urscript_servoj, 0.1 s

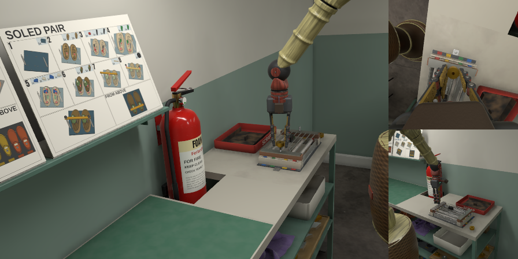R joints 16 4 43 96 0 37 -105, 508 -139 104, 1 0 -100, 100 -2 1, 32. Torso joints 210. Base. Camera 462 1263 645, 25 -91 -32, -97 -23 -9
servoj([0.2867, 0.0730, 0.7478, 1.6689, 0.0027, 0.6424, -1.8375])
rq_move(194)
set_torso([0.210])
set_base([0.000, 0.000, 0.0000])

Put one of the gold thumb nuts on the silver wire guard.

servoj([0.2859, 0.0693, 0.7484, 1.6727, 0.0027, 0.6410, -1.8366])
rq_move(255)
set_base([0.000, 0.000, 0.0001])
